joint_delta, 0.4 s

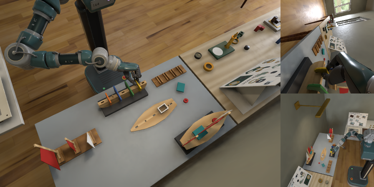R joints 57 55 -73 120 45 -33 -20, 532 -38 101, 66 8 -74, 8 98 17, 0, tips 15 34 124, 17 51 125, 6 45 63, -10 43 56, -22 42 51. Torso joints 636. Base. Camera 874 -294 825, -34 29 -89, 55 83 6

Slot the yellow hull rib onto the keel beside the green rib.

R499500499498500501499510t501493500i498516500m500499503r500498503l501498502
